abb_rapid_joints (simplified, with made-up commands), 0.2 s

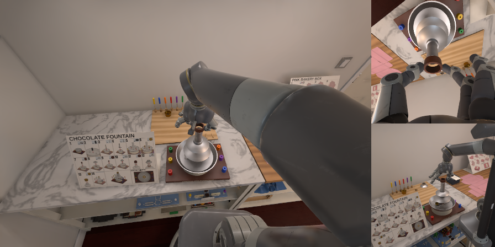R joints -5 -14 17 122 -27 65 -62, 453 118 335, 33 -8 -94, 34 94 4, 41, tips 0 -34 176, 30 95 176, 0 31 178, -30 102 174. Torso joints 770. Base. Camera 21 160 782, 70 3 -71, 4 -100 0
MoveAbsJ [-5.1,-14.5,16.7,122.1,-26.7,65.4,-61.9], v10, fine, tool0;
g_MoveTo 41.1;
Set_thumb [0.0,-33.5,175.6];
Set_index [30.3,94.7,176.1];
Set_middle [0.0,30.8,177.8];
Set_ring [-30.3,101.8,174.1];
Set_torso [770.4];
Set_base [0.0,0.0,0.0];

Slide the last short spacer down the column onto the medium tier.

MoveAbsJ [-5.1,-14.4,16.6,122.5,-26.5,64.8,-61.7], v20, fine, tool0;
g_MoveTo 26.1;
Set_thumb [0.0,-21.4,172.8];
Set_index [30.3,94.5,176.2];
Set_middle [0.0,12.6,172.7];
Set_ring [-30.3,107.7,169.7];
